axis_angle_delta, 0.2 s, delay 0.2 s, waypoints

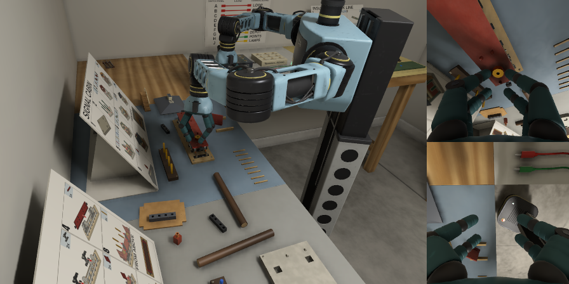R 364 -178 100, 0 0 -100, -89 -46 0, 57, tips 19 -37 119, 19 36 119, -19 36 119, -19 -36 119. L 413 213 72, 1 23 -97, -100 8 0, 22, tips 19 19 131, 19 -19 131, -19 -19 131, -19 18 131. Base. Camera 282 959 588, 8 -81 -58, -99 -13 4

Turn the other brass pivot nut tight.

right position: 0.0 0.0 0.0; rotation: 0.24 0.49 -0.84 0.6; gripper: 5.7; thumb: 0.0 0.0 0.0; index: 0.0 0.1 0.0; middle: 0.0 0.0 0.0; ring: 0.0 0.0 0.0
left position: -1.5 -0.7 0.0; rotation: 0.00 0.00 1.00 60.7; gripper: 2.1; index: 0.0 0.0 0.0; middle: 0.0 0.0 0.0; ring: 0.0 0.0 0.0
base: 0.0 0.0 0.0
